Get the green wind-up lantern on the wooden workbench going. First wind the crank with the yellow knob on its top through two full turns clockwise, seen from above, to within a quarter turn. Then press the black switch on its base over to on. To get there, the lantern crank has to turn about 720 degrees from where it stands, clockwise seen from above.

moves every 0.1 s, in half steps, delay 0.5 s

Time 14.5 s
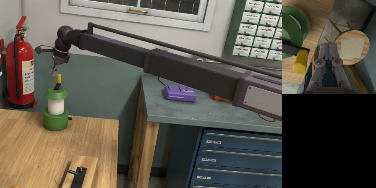C523 R416623561471596501452484586000e450576546

R562466475484514533500
R556464466484512533500
R550460457484512530500
R541458445483512532500
R530458440482510529500
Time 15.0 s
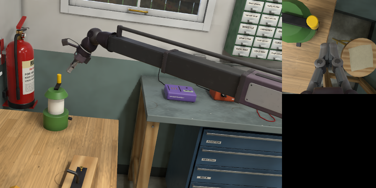C523 R434616561444582493469487594000e479575550

R519464445486508524500
R507472459489506519500
R500482476
R499494492498500503500
hold
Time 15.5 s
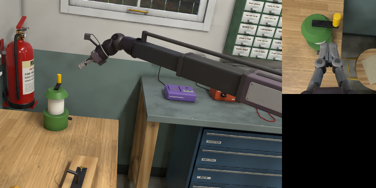C523 R448605549421560490483495598000e504575541

hold
R500502500
R500508500e502510501
R500518500e502518501
R500526500e500526500
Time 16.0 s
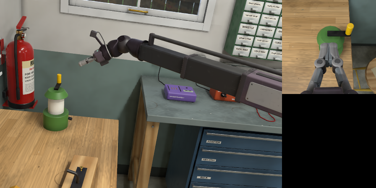C523 R449600541415551489487500599000e511575532

R500532500e500534500
R500540500e500538500
R500548500e497542500
R500556500e497544500
R500556500e496544499
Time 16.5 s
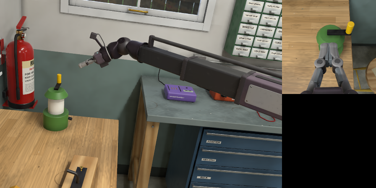C523 R449603542414550489487500599000e511577532

R500552500e497542500
R500550500e500544500
R500550500e500542500
R500550500e500544500
R500550500e500544500
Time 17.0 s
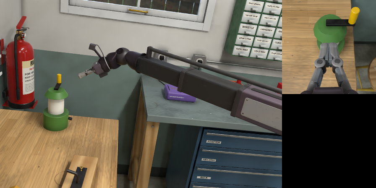C523 R449615542415552489487500599000e511588532

R500550500e500544500
R500550500e500542500
R500550500e500544500
R500550500e500544500
R500550500e500544500
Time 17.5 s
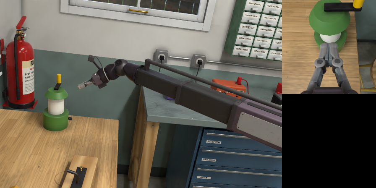C523 R449627542415552489487500599000e511601532

R500550500e500544500
R500550500e500544500
R500552500e498544499
R500550500e500544500
R500550500e500542500
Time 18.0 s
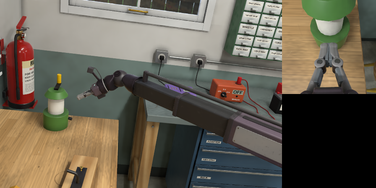C523 R449640542415552489487500599000e511613532

R500550500e500542500
R500550500e500544500
R500550500e500544500
R500550500e500542500
R500548500e500544500
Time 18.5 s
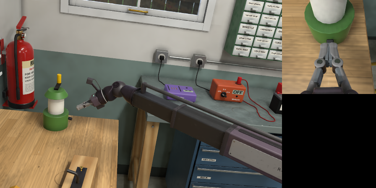C523 R449652542415552489487500599000e511626532

R500544500e500544500
R500536500e503542500
R500526500e502530501
R500516500e500516500
hold
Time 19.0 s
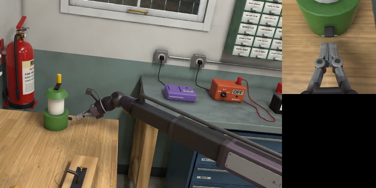C523 R449665542415552489487500599000e511638532

hold
hold
hold
R480498498499500502500
R462496495
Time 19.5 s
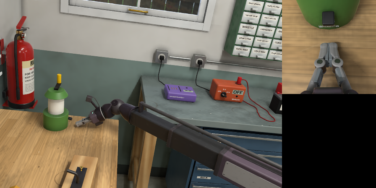C523 R449672542414550489487500599000e511647532

R465498495499500502500
R478498497
R491494499499500504500
R498490499500500507500
R503488500499500509500
R504484501498500510500
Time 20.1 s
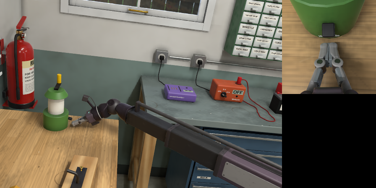C523 R444672541414550489487500599000e508647532

R506484502499500512500
R509484501499500512500
R516486501499500509500
R524488504498500506540
R540488506499500504540
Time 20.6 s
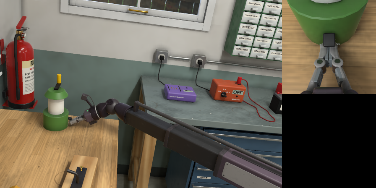C523 R443669541412545488487501599000e506647532

R557490506500500507540
R570490508500500507540
R575490508498500506540
R563490508499500504535
R547494506
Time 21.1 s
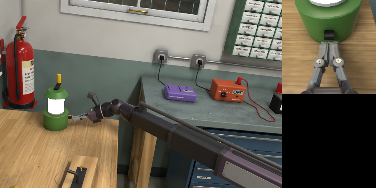C523 R447666541408537488487500599005e511648532

R524498504
hold
R500500500
hold
hold
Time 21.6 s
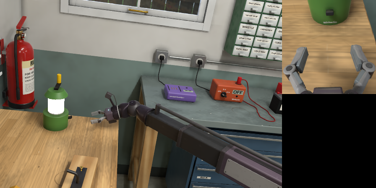C523 R465663543406532488487500599068e529648533

hold
hold
hold
hold
hold
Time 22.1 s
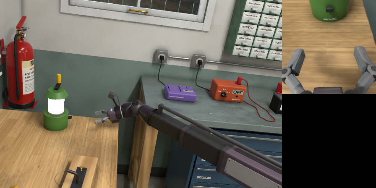C523 R467663544406532488487500599070e532647533

hold
hold
hold
hold
hold
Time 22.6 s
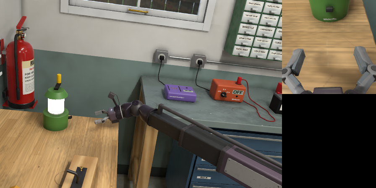C523 R467663544406532488487500599070e532647533

hold
hold
hold
hold
hold
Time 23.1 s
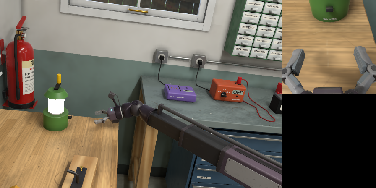C523 R467663544406532488487500599070e532647533

done
